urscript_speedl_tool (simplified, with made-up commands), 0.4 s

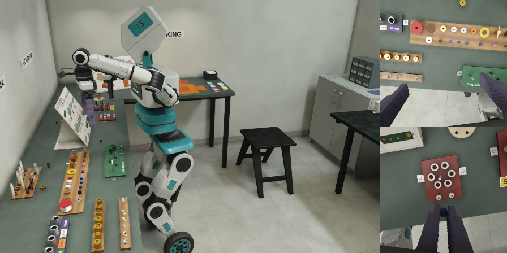R -544 740 2244, 1 100 -1, 10 1 99, 13. L -426 531 1331, 0 100 0, -43 0 90, 128. Base. Camera 899, 0 39 92, 100 -1 0

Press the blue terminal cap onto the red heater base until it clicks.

right: speedl(in_tool([-0.005, 0.046, 0.022, 0.00, 0.00, 0.05]), a=5)
right: rq_move(255)
left: speedl(in_tool([0.000, 0.000, 0.000, 0.00, 0.00, 0.00]), a=5)
left: rq_move(0)
set_base([0.000, 0.000, 0.000])
